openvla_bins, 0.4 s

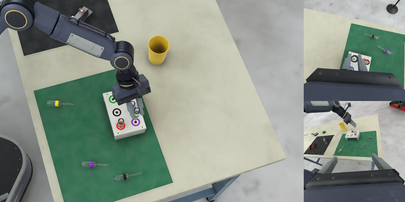R -425 204 1300, 60 -25 76, 51 85 -12, 110. L -48 38 1563, 17 77 62, -89 38 -23, 19. Camera 1597, 8 -38 -92

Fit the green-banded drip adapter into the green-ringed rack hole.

128 128 128 128 128 128 255 111 95 103 133 112 96 36
